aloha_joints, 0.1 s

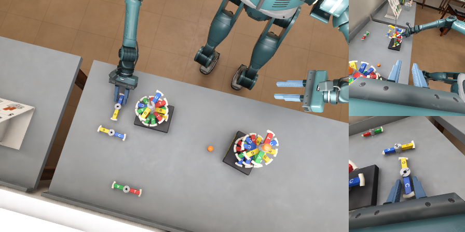R joints 78 46 -107 66 -117 13 35, 690 -326 19, 77 17 -62, 22 -98 0, 30. L joints 68 54 -31 102 -67 84 -27, 463 186 358, 21 -79 -58, -97 -26 0, 30. Torso joints 341. Base. Camera 834 18 1110, -18 -9 -98, -50 87 1
[1.186, 0.949, -0.547, 1.783, -1.170, 1.466, -0.465, 0.27, 1.363, 0.801, -1.876, 1.154, -2.043, 0.226, 0.603, 0.27, 0.341, 0.000, 0.000, 0.000]

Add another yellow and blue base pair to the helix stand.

[1.186, 0.949, -0.547, 1.783, -1.170, 1.466, -0.464, 0.27, 1.363, 0.802, -1.875, 1.155, -2.045, 0.227, 0.604, 0.00, 0.341, 0.000, 0.000, 0.000]
